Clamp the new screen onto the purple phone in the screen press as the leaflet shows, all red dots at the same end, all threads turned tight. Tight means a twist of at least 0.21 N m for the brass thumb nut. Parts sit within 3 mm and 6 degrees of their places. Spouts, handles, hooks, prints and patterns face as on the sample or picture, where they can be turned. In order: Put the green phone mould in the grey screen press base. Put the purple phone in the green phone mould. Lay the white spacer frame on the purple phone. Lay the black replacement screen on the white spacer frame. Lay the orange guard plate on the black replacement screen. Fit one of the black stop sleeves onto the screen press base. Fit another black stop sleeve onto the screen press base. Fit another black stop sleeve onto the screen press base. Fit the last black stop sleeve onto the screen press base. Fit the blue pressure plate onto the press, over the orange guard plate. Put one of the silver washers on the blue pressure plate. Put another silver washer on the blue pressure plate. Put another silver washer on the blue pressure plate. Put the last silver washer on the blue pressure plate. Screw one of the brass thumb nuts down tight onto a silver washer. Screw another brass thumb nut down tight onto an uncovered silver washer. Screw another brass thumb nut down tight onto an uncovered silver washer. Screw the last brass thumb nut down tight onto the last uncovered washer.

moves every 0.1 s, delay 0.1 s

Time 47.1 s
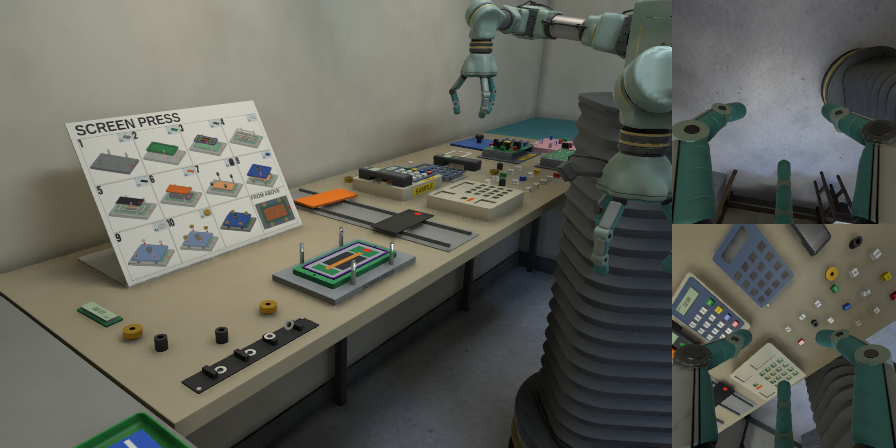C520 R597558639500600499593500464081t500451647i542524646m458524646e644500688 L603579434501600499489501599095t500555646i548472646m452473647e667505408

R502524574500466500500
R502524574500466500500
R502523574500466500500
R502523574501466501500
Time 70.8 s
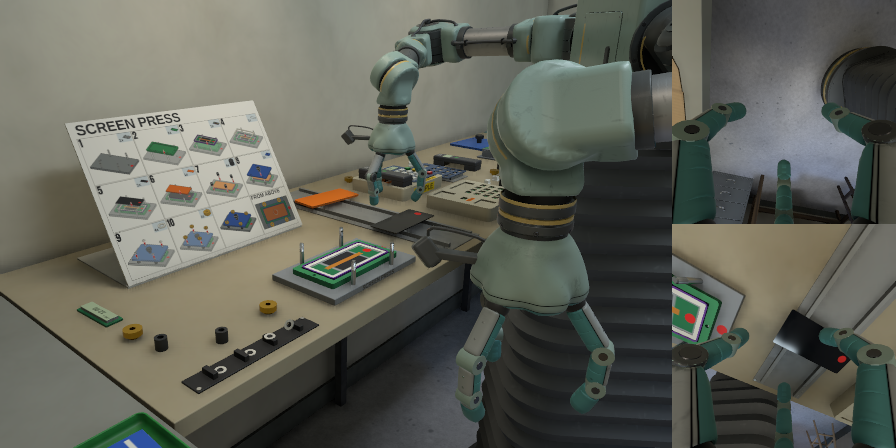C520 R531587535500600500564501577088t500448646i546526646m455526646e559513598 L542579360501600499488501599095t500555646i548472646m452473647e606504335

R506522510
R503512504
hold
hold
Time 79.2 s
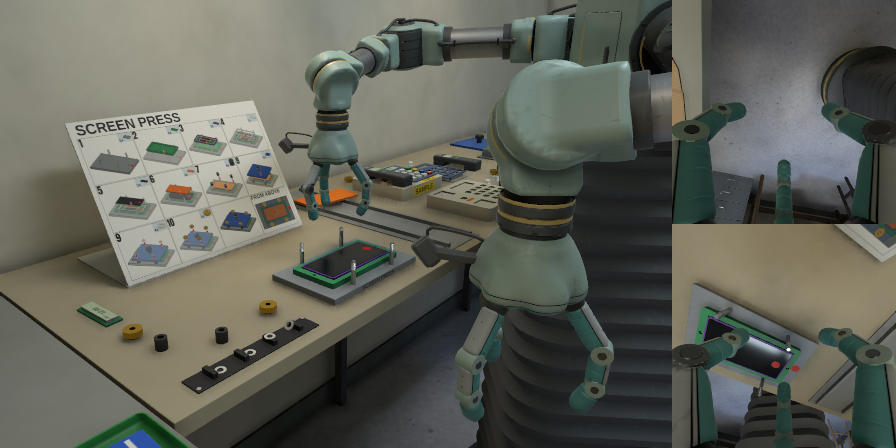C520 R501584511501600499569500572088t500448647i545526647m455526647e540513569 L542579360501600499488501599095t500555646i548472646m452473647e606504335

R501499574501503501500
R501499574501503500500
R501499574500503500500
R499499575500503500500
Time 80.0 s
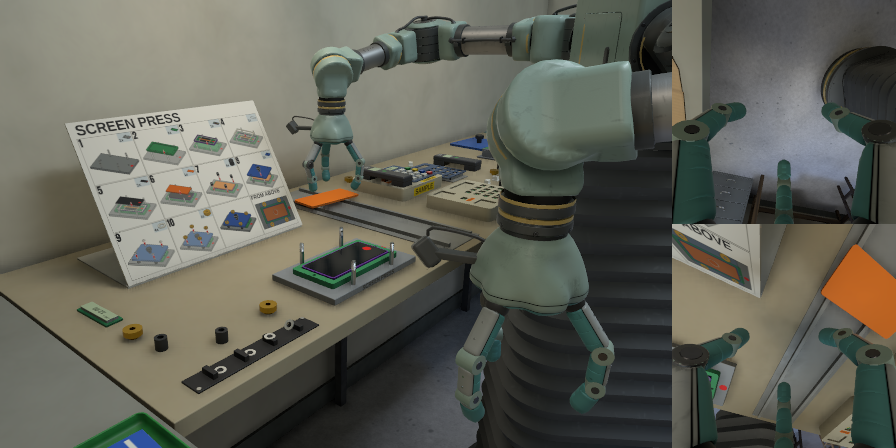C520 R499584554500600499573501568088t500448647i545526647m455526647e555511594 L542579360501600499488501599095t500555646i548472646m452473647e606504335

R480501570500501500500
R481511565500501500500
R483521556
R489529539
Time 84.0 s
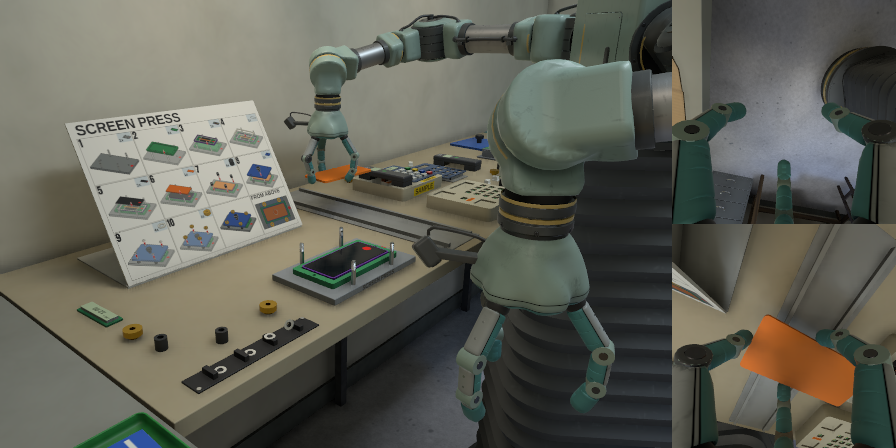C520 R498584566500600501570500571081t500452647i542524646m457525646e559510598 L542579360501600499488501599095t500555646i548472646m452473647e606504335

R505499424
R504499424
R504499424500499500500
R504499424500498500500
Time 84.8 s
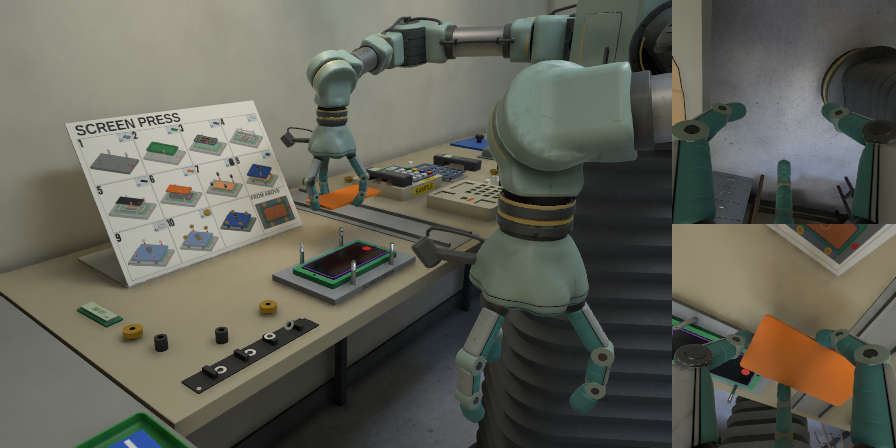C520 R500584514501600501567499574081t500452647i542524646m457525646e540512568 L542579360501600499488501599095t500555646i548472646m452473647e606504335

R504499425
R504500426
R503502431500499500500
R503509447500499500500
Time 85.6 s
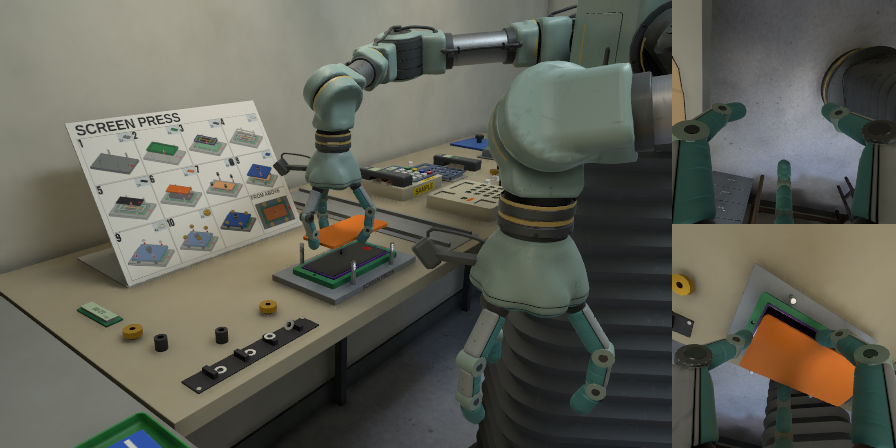C520 R501589479500600501566499575081t500452647i542524646m457525646e534518540 L542579360501600499488501599095t500555646i548472646m452473647e606504335

hold
hold
R502508500
R502517500
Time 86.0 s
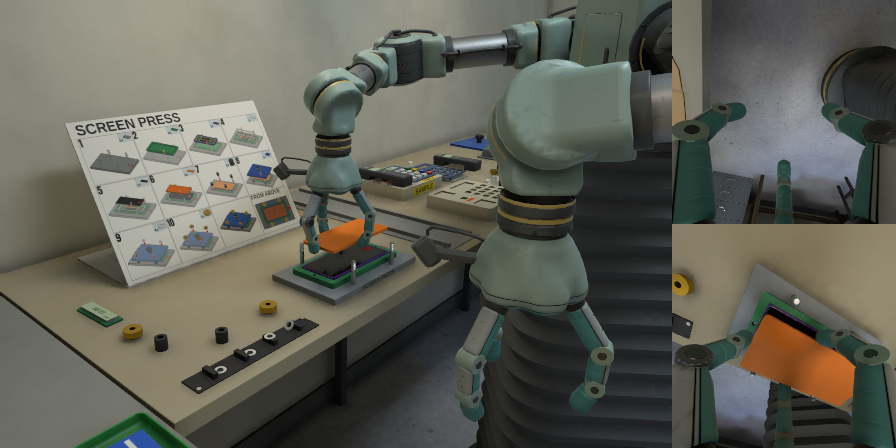C520 R501590479500600500566500576081t500453647i542524646m458525647e534518540 L542579360501600499488501599095t500555646i548472646m452473647e606504335

R502522500
R501521501
R501517501
R501513501
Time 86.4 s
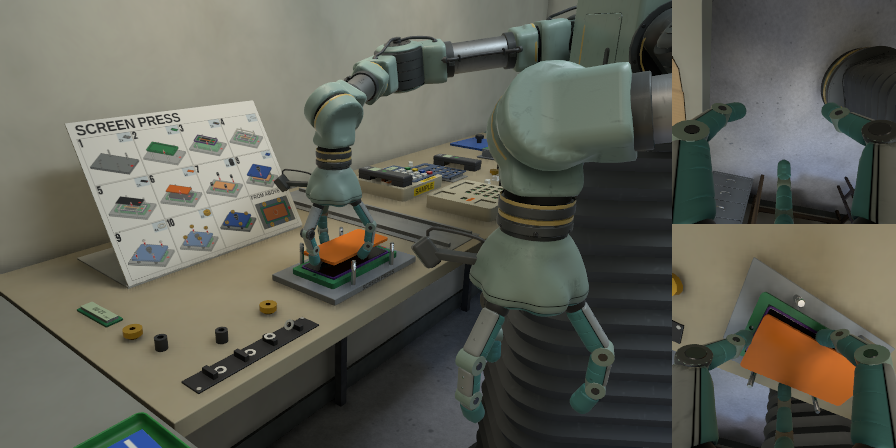C520 R501596479500600500565500576081t500453647i542524646m458525647e534522539 L542579360501600499488501599095t500555646i548472646m452473647e606504335

R501507501
hold
hold
hold
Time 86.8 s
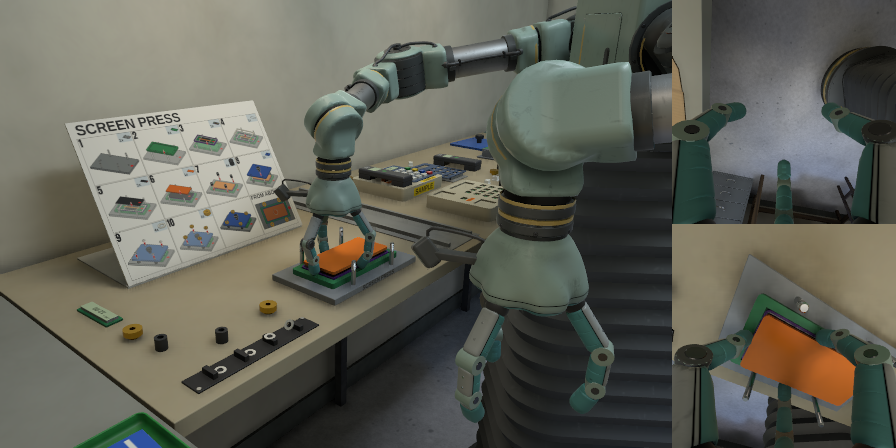C520 R501599479500600500565500576081t500453647i542524646m458525647e535524539 L542579360501600499488501599095t500555646i548472646m452473647e606504335

hold
Rt500501500i498499500m502499500
Rt500501500i500500501m501500500
Rt500498500i501501500m499501500
Rt500497500i502501500m497502500
Rt500495500i503502500m496502500
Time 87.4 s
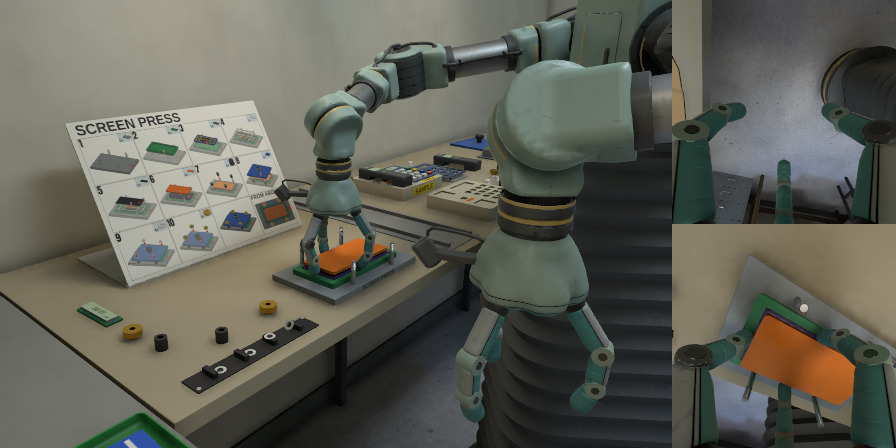C520 R501599479500600500566500576083t500451647i544525647m457526647e535524539 L542579360501600499488501599095t500555646i548472646m452473647e606504335

hold
Rt500497500m499500500
hold
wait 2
R501491501
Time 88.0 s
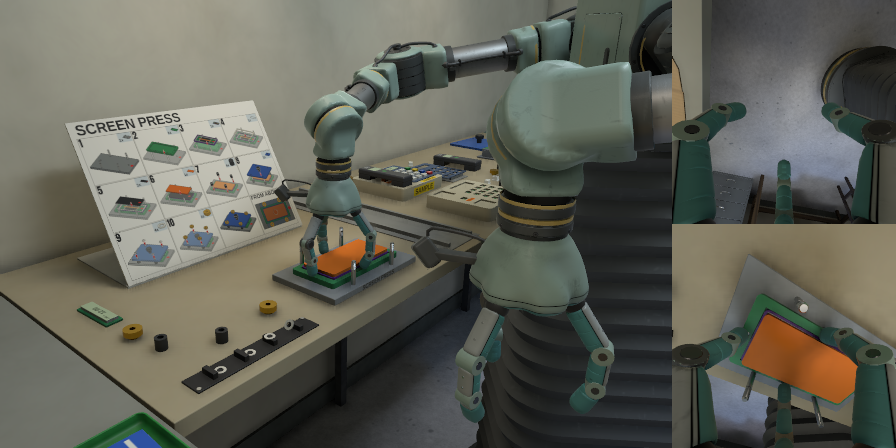C520 R501599479500600500566500576090t500447647i546527647m454527647e535524539 L542579360501600499488501599095t500555646i548472646m452473647e606504335

R501484501
R501478501
R502478501
R501483501
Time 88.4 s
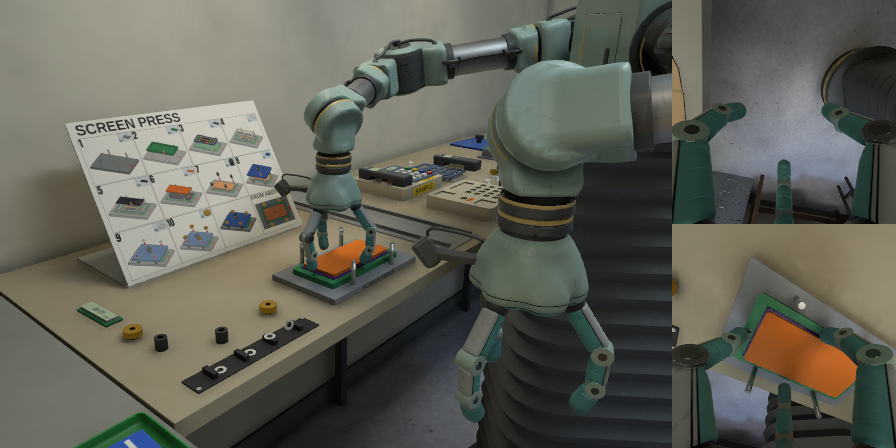C520 R501596479500600500566500576090t500447647i546527647m454527647e534522539 L542579360501600499488501599095t500555646i548472646m452473647e606504335

hold
hold
hold
hold
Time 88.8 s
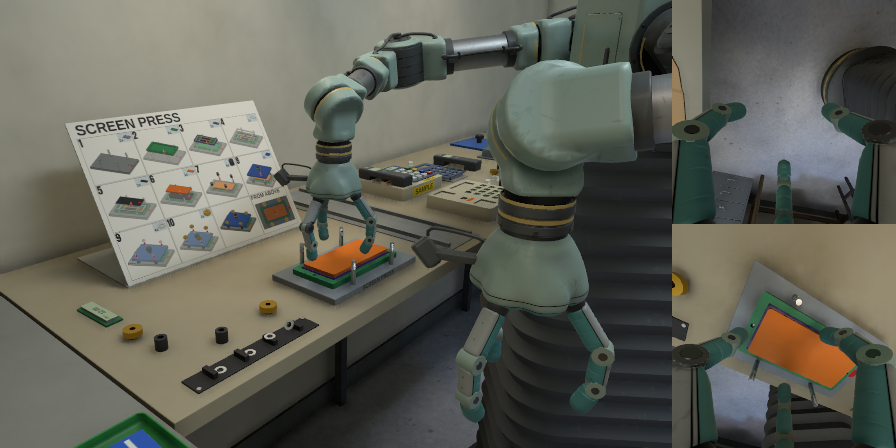C520 R501592479500600500566500576090t500447647i546527647m454527647e534520540 L542579360501600499488501599095t500555646i548472646m452473647e606504335

R502486502t500504500i497498500m503498500
R505476506t500512500i490494500m510494500
R515472521m510494500
R526478538t500512500i490494500m510494500
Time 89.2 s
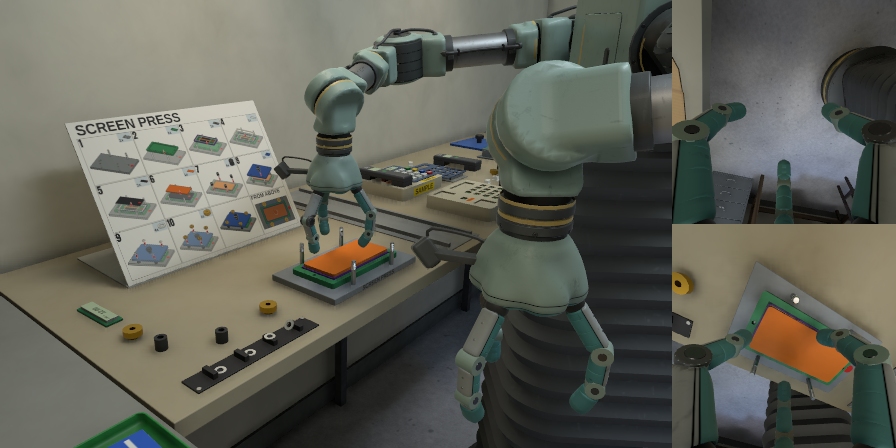C520 R501588480500600500566500576077t500454647i541523647m459524647e534518541 L542579360501600499488501599095t500555646i548472646m452473647e606504335

R534486554499501500500t500513500i489494500m510494500
R539493562t500513500i489494500m510494500
R541497565500502500500t500513500i489494500m511494500
R543499565t500506500i490494500m511494500
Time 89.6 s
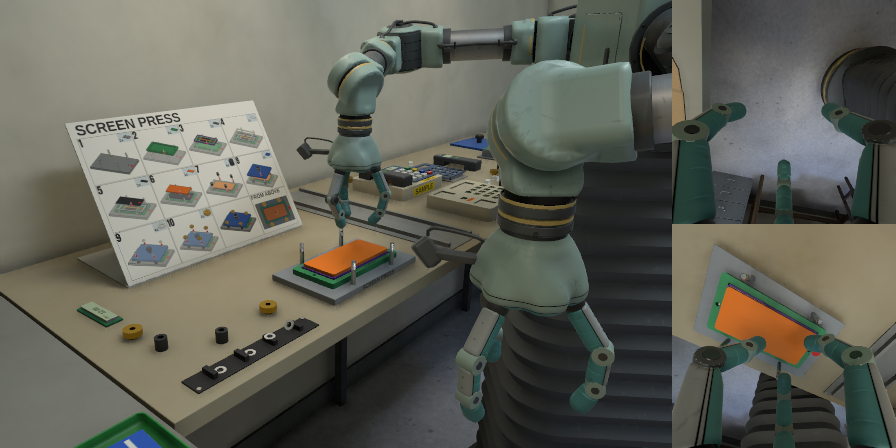C520 R511584495500600499566501575048t500470647i528516647m471517647e536514558 L542579360501600499488501599095t500555646i548472646m452473647e606504335

R543500564t500506500i495497500m505497500
R543500564500501499500i496497500m505497500
R543500564t500506498i495497498m504497498
R543499565500502499500t500501500i498499500m502498500
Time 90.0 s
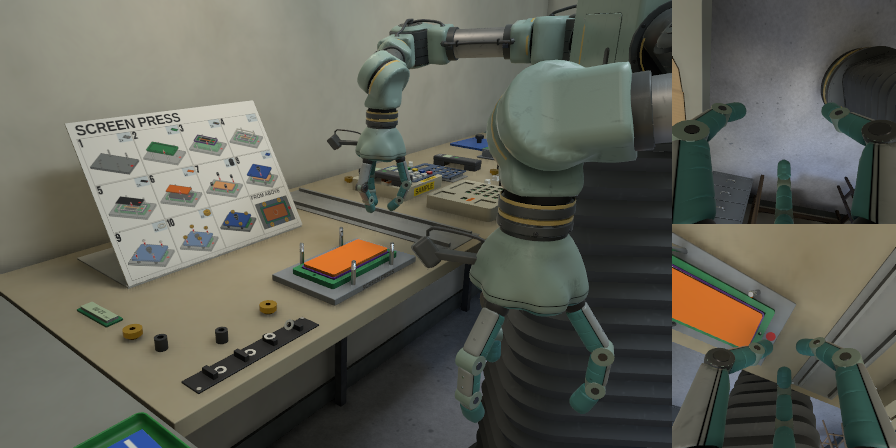C520 R524584515499600500567501574031t500477647i521512647m479512647e545513579 L542579360501600499488501599095t500555646i548472646m452473647e606504335

R543499565t500499500
R542499565
R542500565500501500500
R542500564
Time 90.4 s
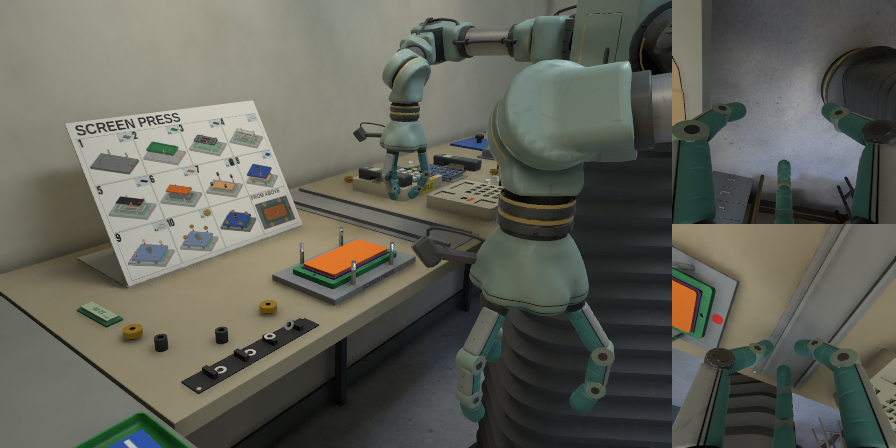C520 R537584536500600500568500573029t500477647i520511647m480511647e559512598 L542579360501600499488501599095t500555646i548472646m452473647e606504335

R543500564500501500500
R543500564
R543499565500501500500
R542499565500501500500
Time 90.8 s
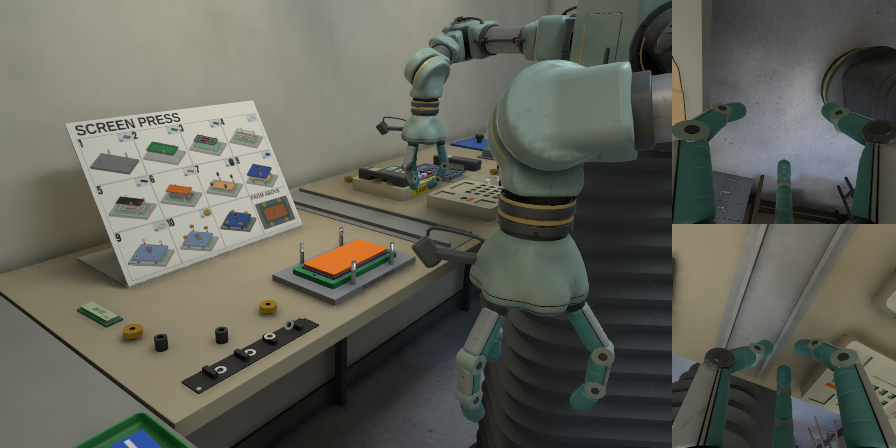C520 R550585556499600499569501572029t500477647i520511647m480511647e581511615 L542579360501600499488501599095t500555646i548472646m452473647e606504335

R542500564500502500500
R542500564
R543500564
R543500564501501499500
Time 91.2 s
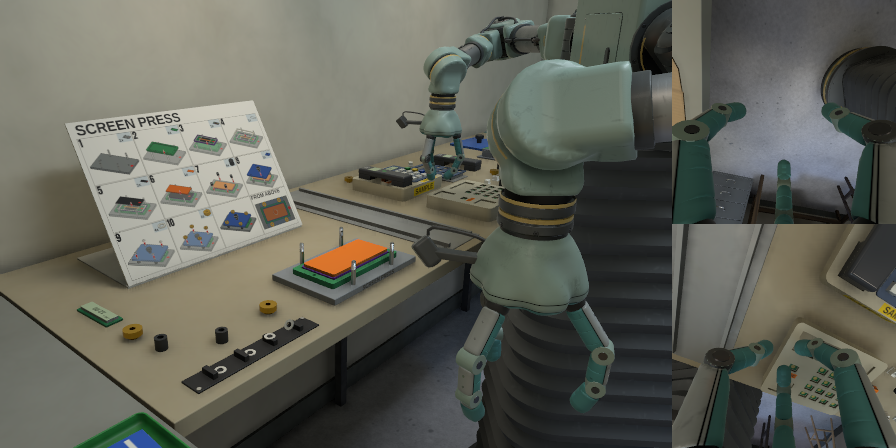C520 R563585576499600499570501571029t500477647i520511647m481511647e609511624 L542579360501600499488501599095t500555646i548472646m452473647e606505335

R542500564
R542500564501501500500
R542499564500502500500e574501488
R542499565e567502485
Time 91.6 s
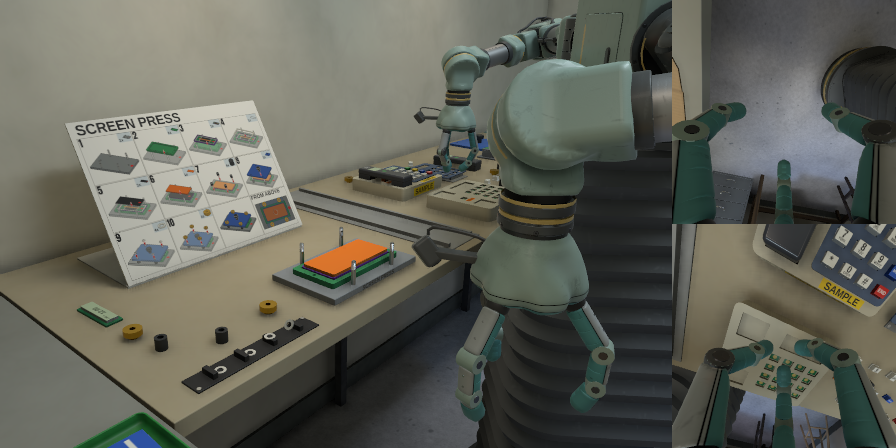C520 R578585598499600499571501570029t500477647i520511647m481511647e642511624 L542579360501600499488501599095t500555646i548472646m452473647e606505335

R543499564
R543500564500501500500
R542500564501501500500
R542500564e536495485
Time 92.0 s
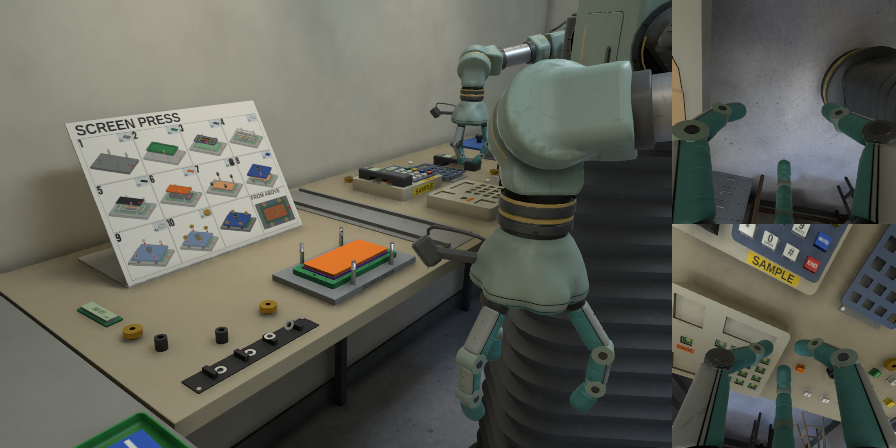C520 R590585616499600499572501569029t500477647i520511647m481511647e657511620 L542579360501600499488501599095t500555646i548472646m452473647e606505335

R542499564501501500500e529496487
R542499564e523497490
R543499564500501500500e516496491
R543499565e511496494
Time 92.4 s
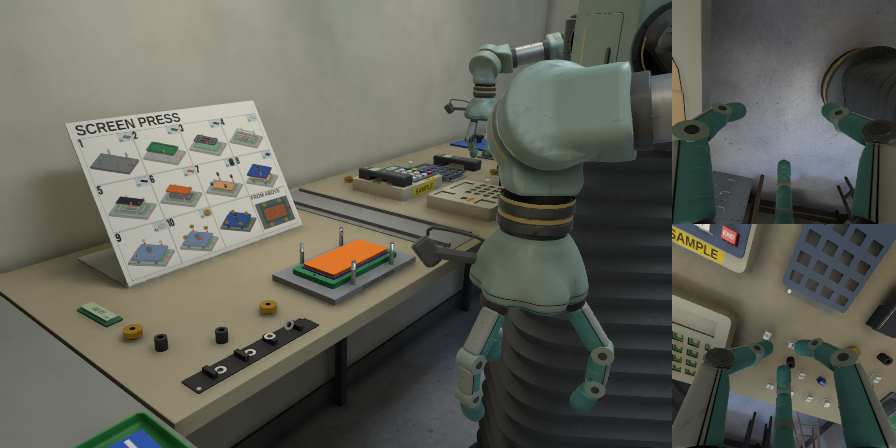C520 R603585636499600499573501568029t500477647i520511647m481511647e667510615 L542579360501600499488501599095t500555646i548472646m452473647e606505335

R542499565501501500500e504497498
R542500564501501500500e498499501
R542500563e493500504
R542501563501501500500e487502508
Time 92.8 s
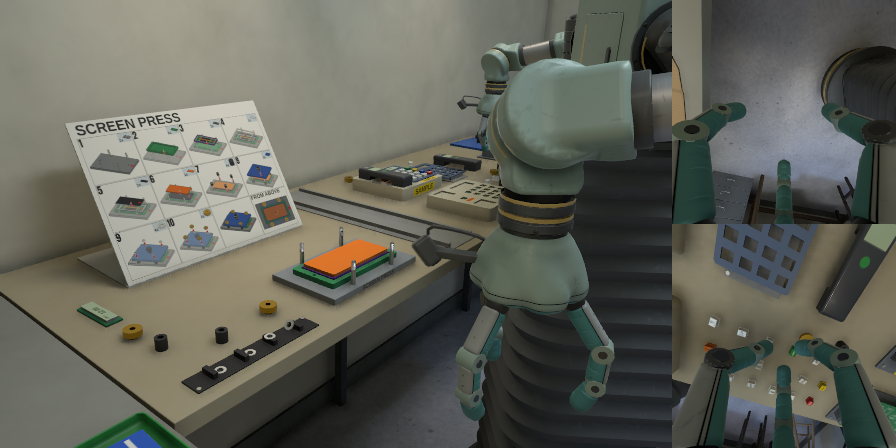C520 R616585656499600499574501568029t500477647i520511647m481511647e669509614 L542579361501600499488501599095t500555646i548472646m452473647e606505335

R540508559501502500500e480507510
R536517553e476511511
R526525538e477514510
R516527523e481516509
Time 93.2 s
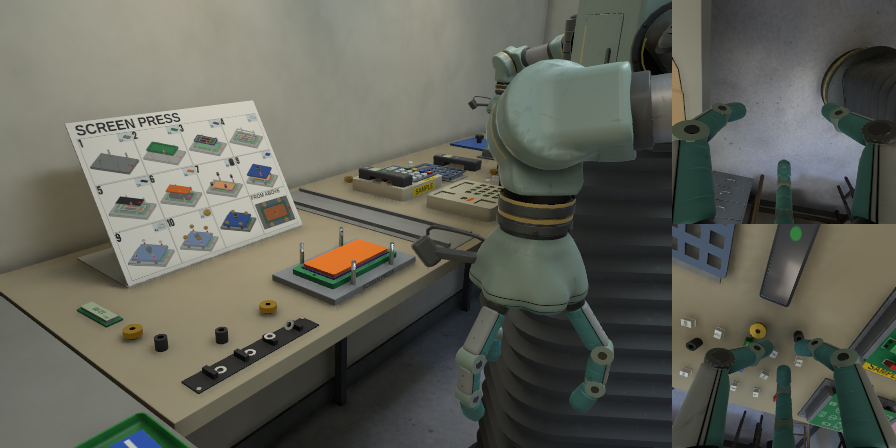C520 R629590676499600499575502566029t500477647i520511647m481511647e662511618 L542579361501600499488501599095t500555646i548472646m452473647e606505335

R507520510
R503511503
hold
hold
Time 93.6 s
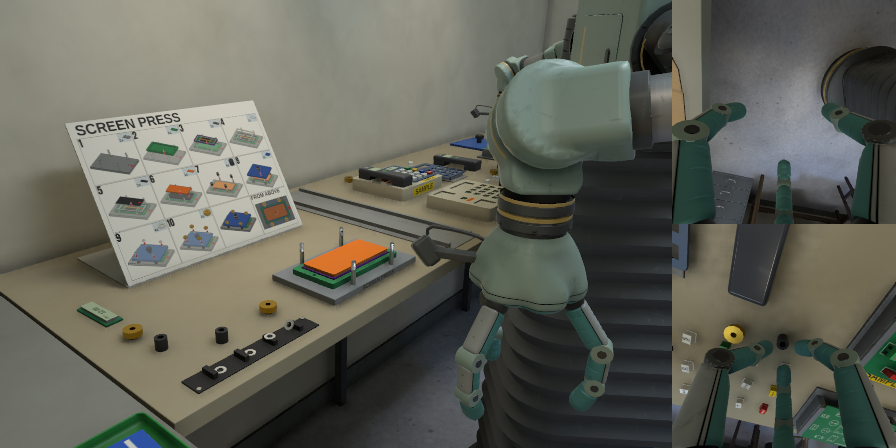C520 R630595679499600499575501566029t500477647i520511647m481511647e660514619 L542579361501600499488502599095t500555646i548472646m452473647e606505335

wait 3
R501499499
R501499498
hold
hold
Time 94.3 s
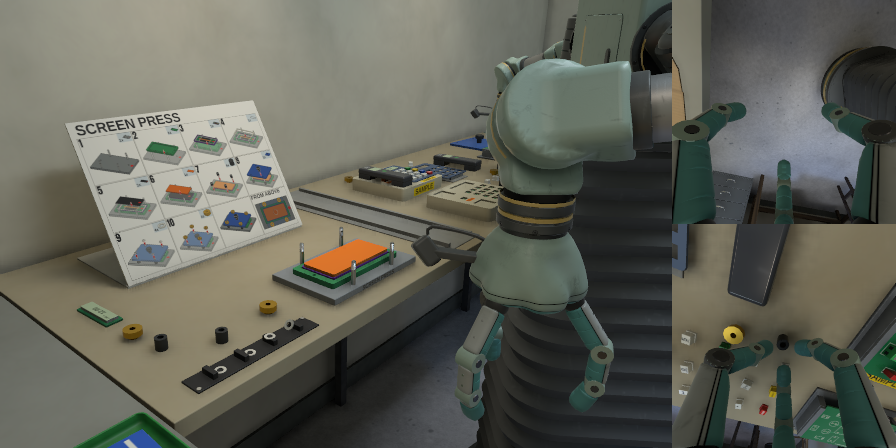C520 R630596678499600500575501566029t500477647i520511647m481511647e660514619 L542579361501600499488502599095t500555646i548472646m452473647e606505335

R501499499
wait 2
R501507499
R501514499500500499500
R501518499
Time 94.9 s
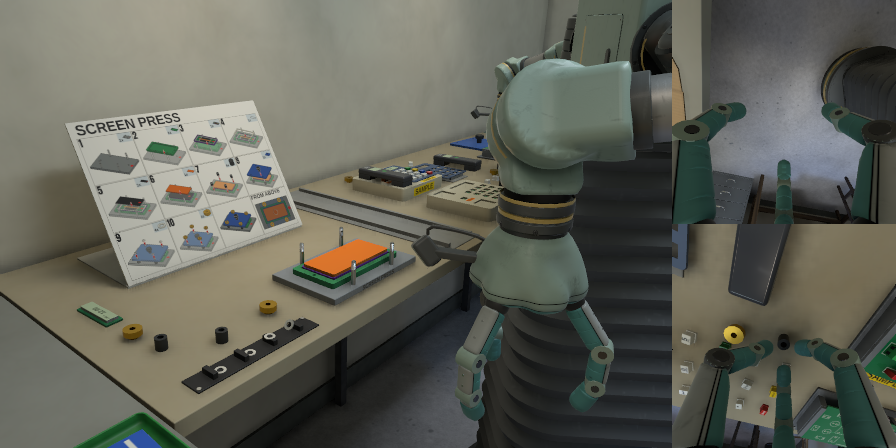C520 R630597678499600500575501566029t500477647i520511647m481511647e659515619 L542579361501600499488502599095t500555646i548472646m452473647e606505335

R500516499
R500514499
R501511499
R501507499
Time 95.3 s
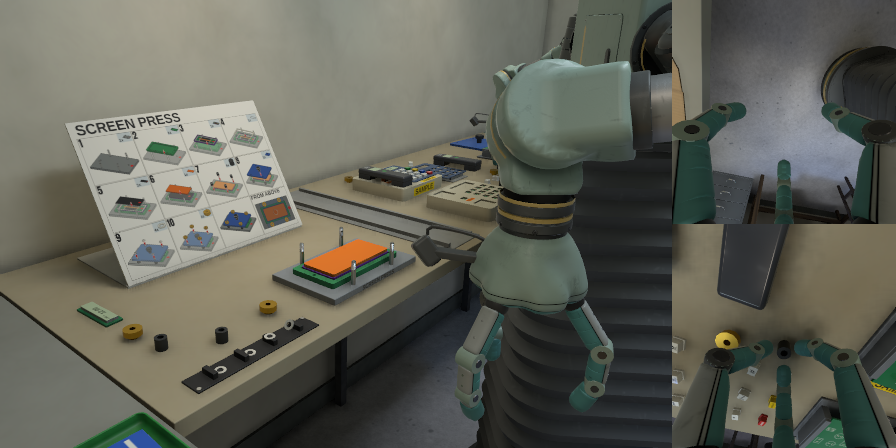C520 R630602678500600500575500566029t500477647i520511647m481511647e658517619 L542579361501600499488502599095t500555646i548472646m452473647e606505335

hold
R501501500
hold
hold
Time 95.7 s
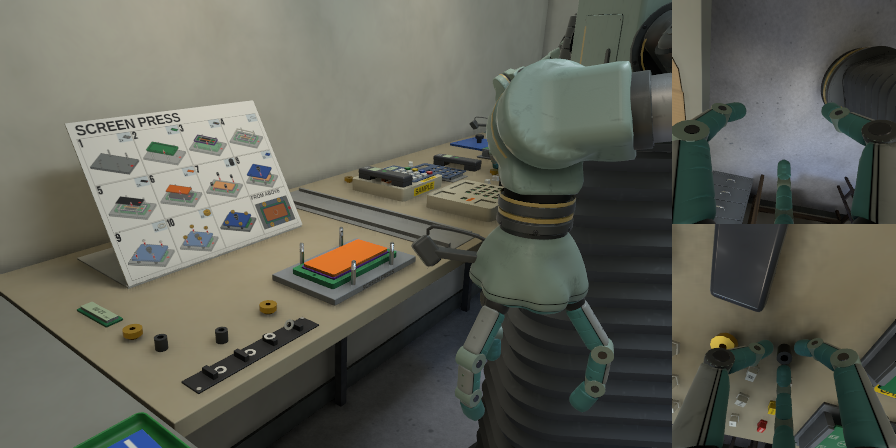C520 R630604678500600500575500566029t500477647i520511647m481511647e657518619 L542579361501600499488502599095t500555646i548472646m452473647e606505335

hold
Rt500505500i495497500m504498500
Rm505497500
Rt500505500i494497500m505497500
Rt500505500i494497500m505497500
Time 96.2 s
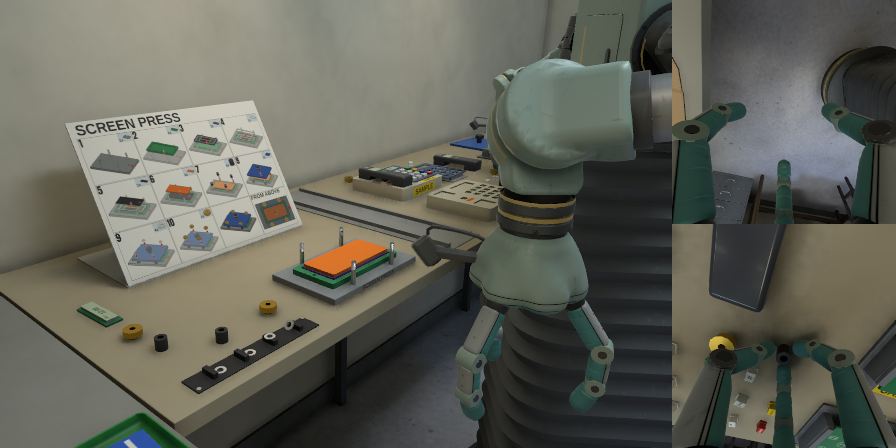C520 R630604678500600500575500566022t500481647i517509647m483510647e657518619 L542579361501600499488502599095t500555646i548472646m452473647e606505335

Rt500505500i494497500m505497500
Rt500505500i494497500m505497500
Rt500503498i495497497m505498497
R501499499t500504497i493495495m507496495
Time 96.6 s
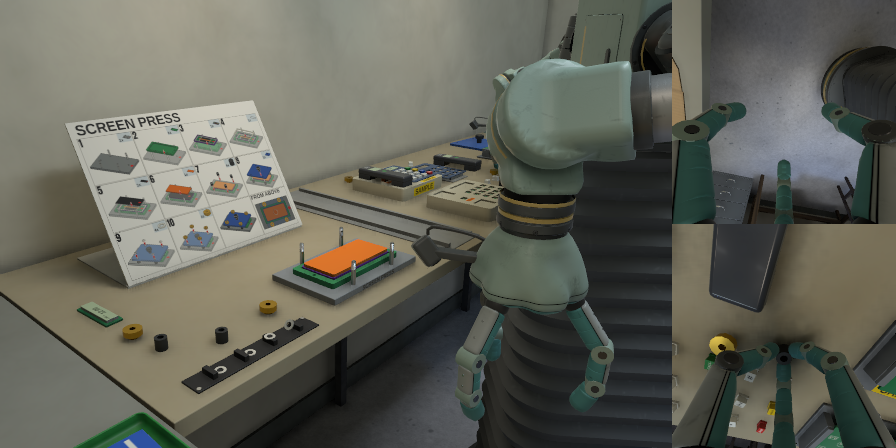C520 R630604678500600500575500566013t500485648i512507649m487507648e657517619 L542579361501600499488502599095t500555646i548472646m452473647e606505335

R501498499
R501492499i493496496m506497497
R501482499
R501467499
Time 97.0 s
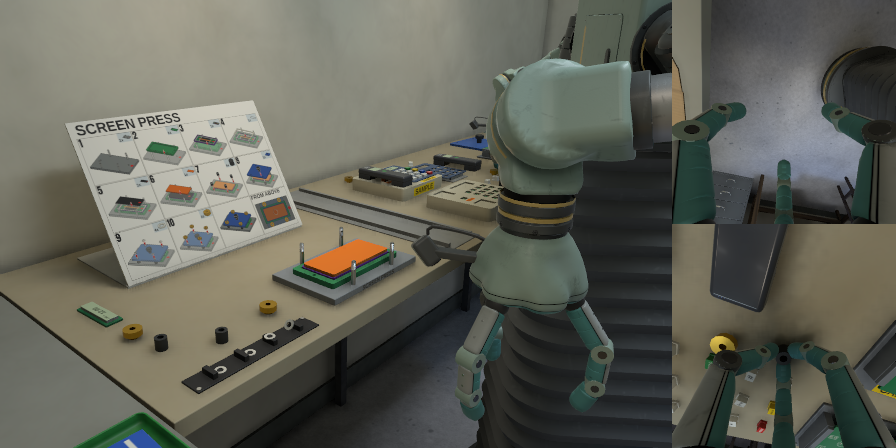C520 R630603678500600500575500566013t500484647i512507647m487507646e658517619 L542579361501600499488502599095t500555646i548472646m452473647e606505335

R499453496e514482496
R490449483
R481453467500501500500
R472467451
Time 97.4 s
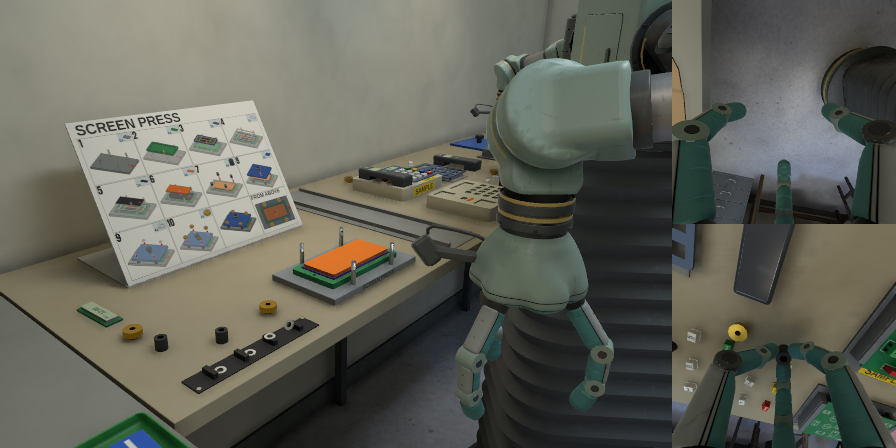C520 R629592677500600500575500566013t500485646i512507647m487507647e662512618 L542579361501600498488502599095t500555646i548472646m452473647e606505335

R466481441500502500500e522489489
R462491435e517496491
R461497433500502501500e511500494
R461498433499502501500e506503497
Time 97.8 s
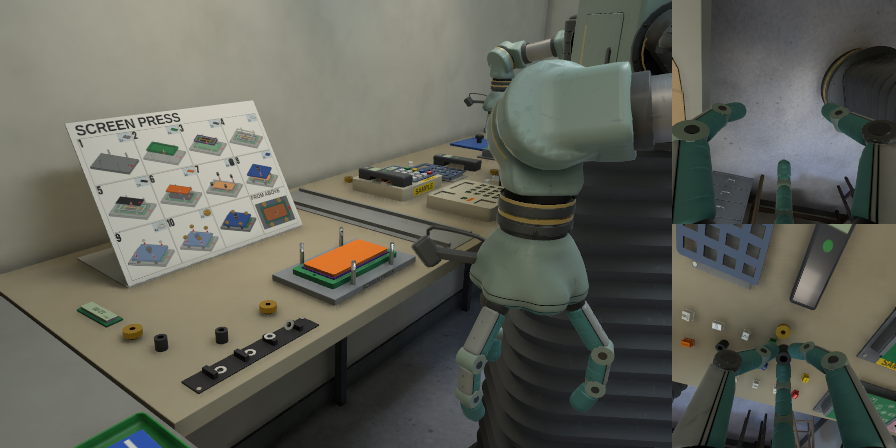C520 R618584658501600500576499565013t500485646i512507647m487507647e670507614 L542579361501600499488502599095t500555646i548472646m452473647e606505335

R461499433499502501500e498502501
R461499433499502500500e492505505
R461499432500502500500e486504508
R461499432500502500500e481507509
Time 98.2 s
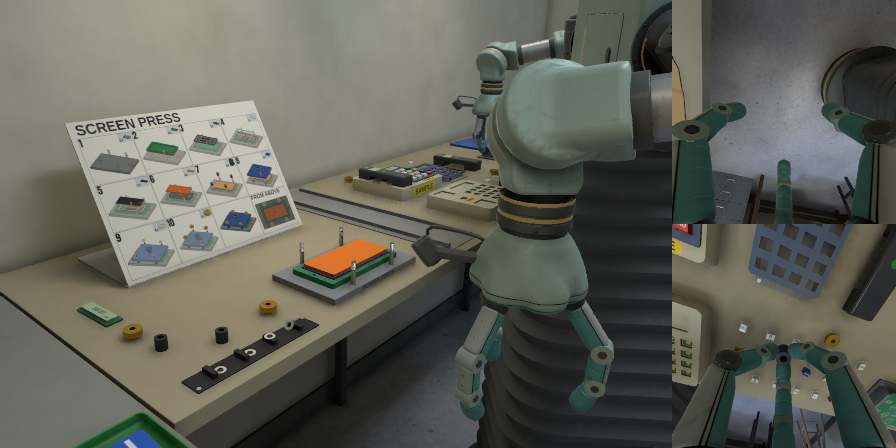C520 R605584637500600500577500563013t500485646i512507647m487507647e668508615 L542579361501600499488502599095t500555646i548472646m452473647e606505335

R462498433e473506513
R462498433499502501500e466508514
R462498433499502500500e458506517
R461499433499503500500e449507518
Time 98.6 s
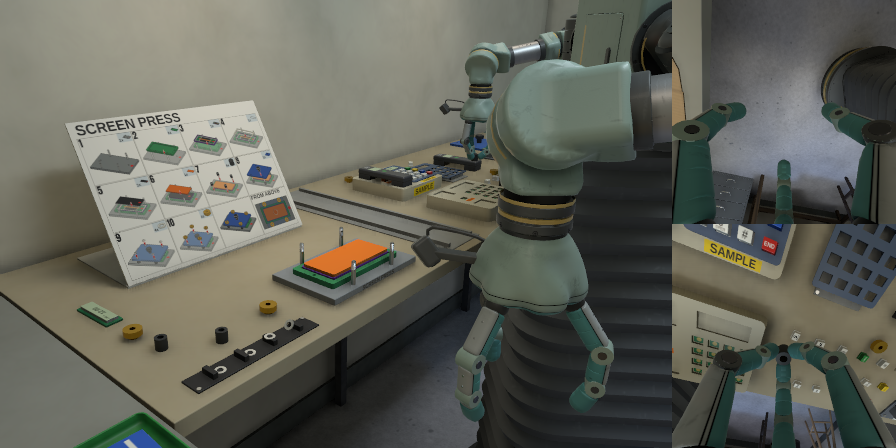C520 R592584616500600500578500562013t500485646i512507647m487507647e659511619 L542579360501600499488502599095t500555646i548472646m452473647e606505335

R461499433
R461499434
R462498434500502501500
R462498433
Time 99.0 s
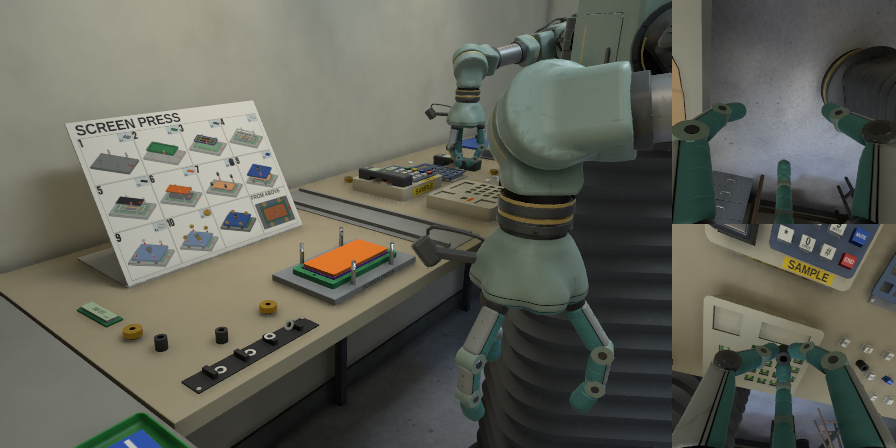C520 R579584595501600500580499560013t500485646i512507647m487507647e638511625 L542579360501600499488502599095t500555646i548472646m452473647e606505335

R462499433499503501500
R462499433
R462499433499502500500
R462499433500502500500e401499478
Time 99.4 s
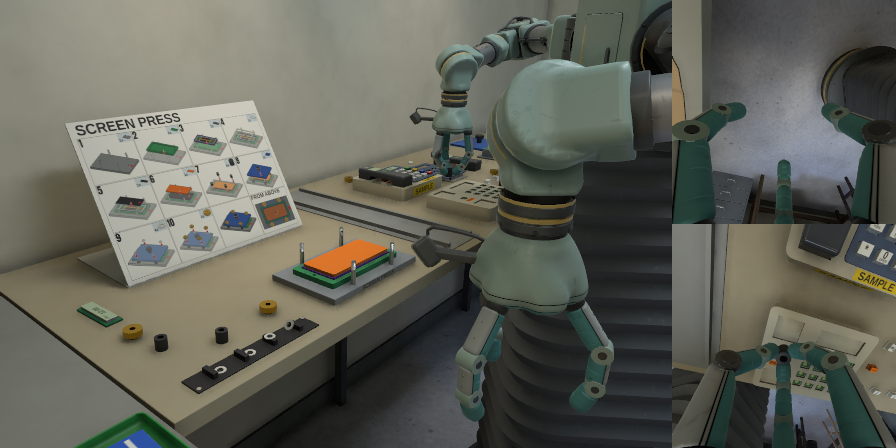C520 R567584574500600500581500558013t500485646i512507647m487507647e610511624 L542579360501600499488502599095t500555646i548472646m452473647e606505335

R462499433500502500500
R463499432500503500500
R464498432
R466498431499503500500
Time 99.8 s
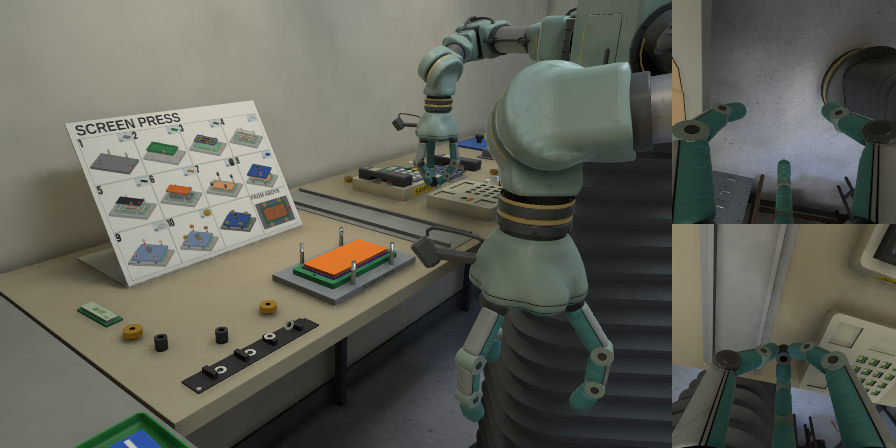C520 R554584553501600500582499557013t500485646i512507647m487507647e580511614 L542579360501600499488501599095t500555646i548472646m452473647e606505335

R467499431499503501500
R467499431499503501500
R467499430499503501500
R467498431
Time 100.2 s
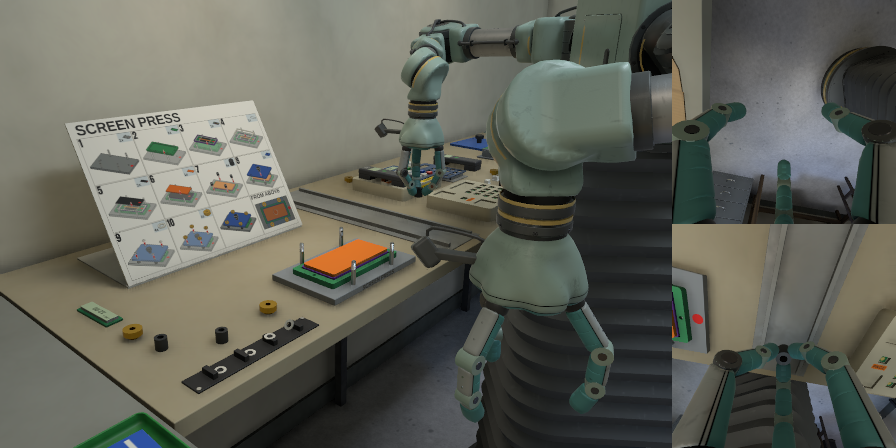C520 R544584534500600500584500554013t500485646i512507647m487507647e562513601 L542579360501600499488501599095t500555646i548472646m452473647e606505335

R467498431499503500500
R467499431
R467499431500503500500
R467499431500503501500
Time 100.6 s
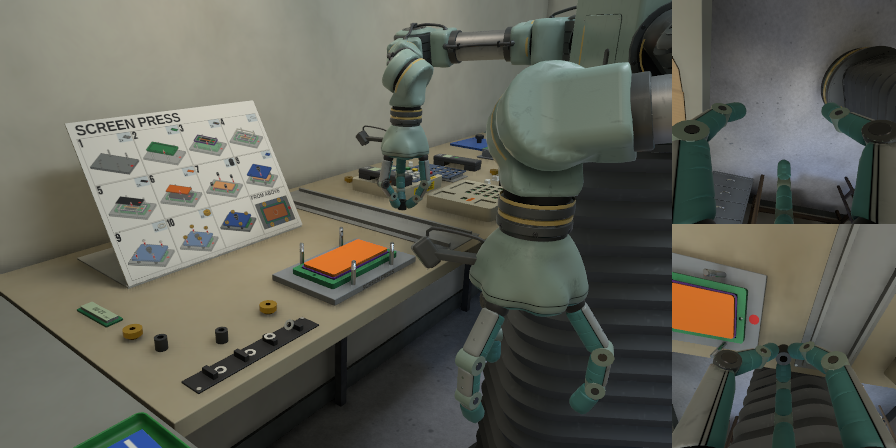C520 R532584510501600500586500551013t500485646i512507647m487507647e543516576 L542579360501600499488501599095t500555646i548472646m452473647e606505335

R467498431500503501500
R467498431499503501500
R467498432499503501500
R468498433
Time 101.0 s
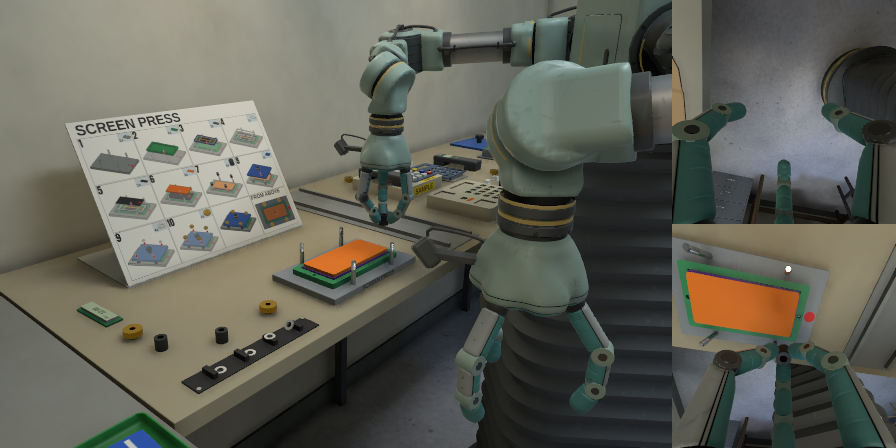C520 R521584488501600500587499549013t500485646i512507647m487507647e535516553 L542579360501600499488501599095t500555646i548472646m452473647e606505335

R470499437500502501500
R476504449500502501500
R483509465
R491509481
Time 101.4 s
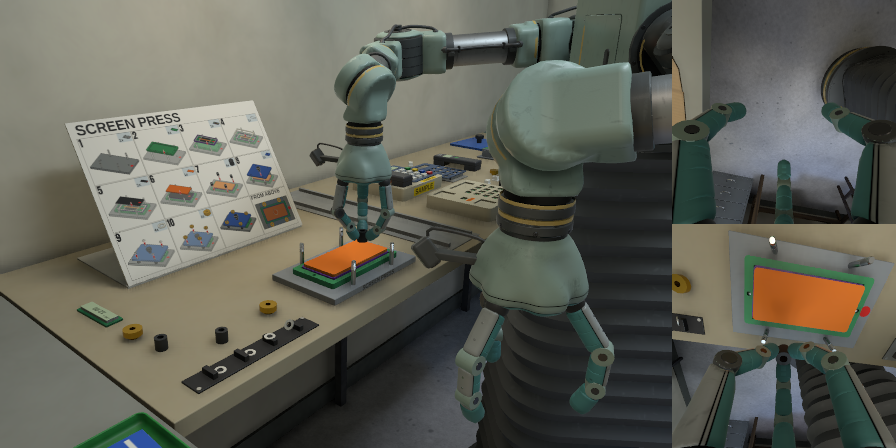C520 R512584470500600500588499547013t500485646i512507647m487507647e533516537 L542579360501600499488501599095t500555646i548472646m452473647e606505335

hold
hold
hold
hold
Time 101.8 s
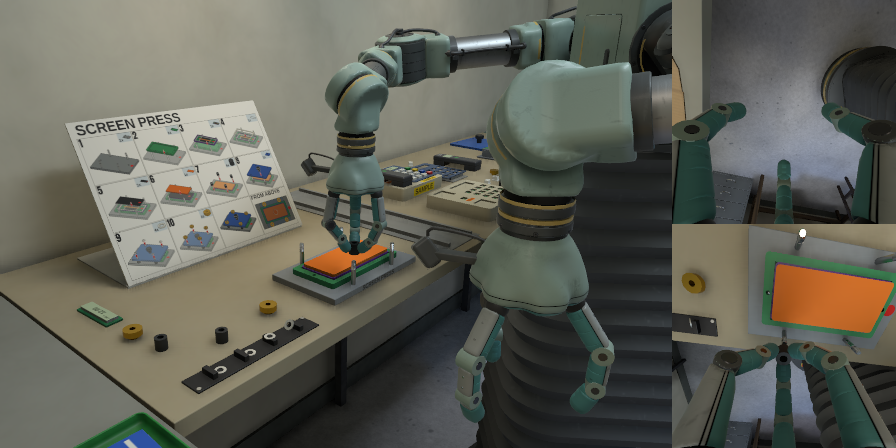C520 R509586465500600500589500546013t500485646i512507647m487507647e534518531 L542579360501600499488501599095t500555646i548472646m452473647e606505335

hold
hold
Rm505498498
R502498502
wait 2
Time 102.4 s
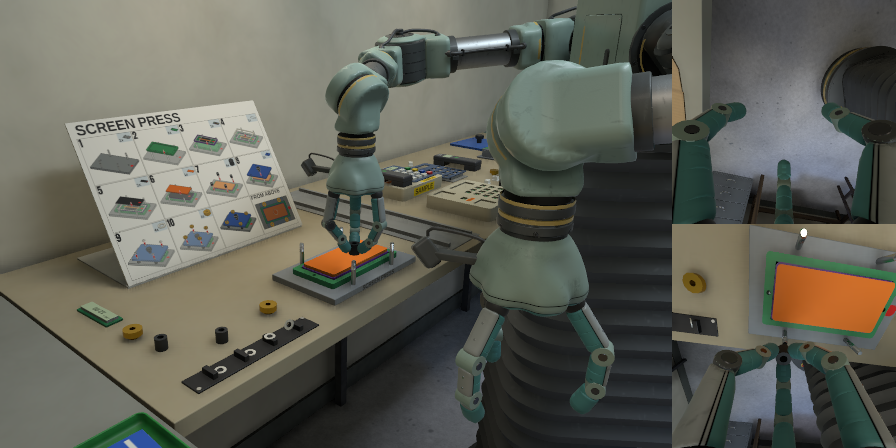C520 R509586465500600500589500546013t500485646i512507647m487507647e534518531 L542579360501600499488501599095t500555646i548472646m452473647e606505335

hold
hold
R500504503
R500510504
R500512504
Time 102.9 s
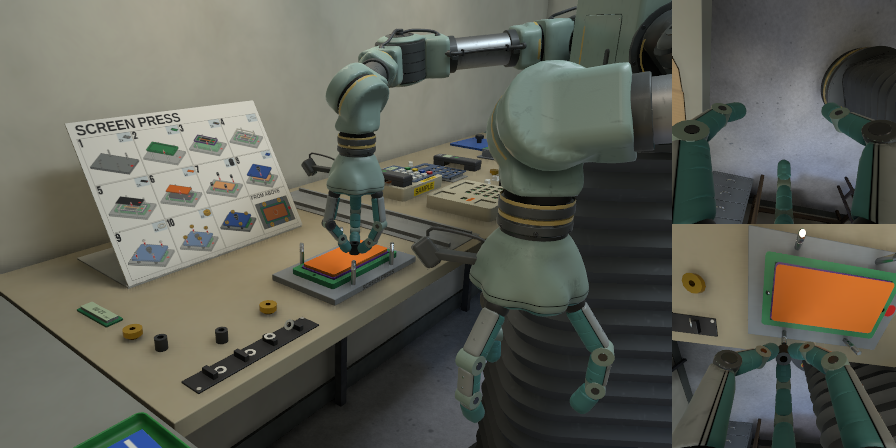C520 R509587466500600500589500546013t500485646i512507647m487507647e534518532 L542579360501600499488501599095t500555646i548472646m452473647e606505335

R501511503
hold
R501503501
hold
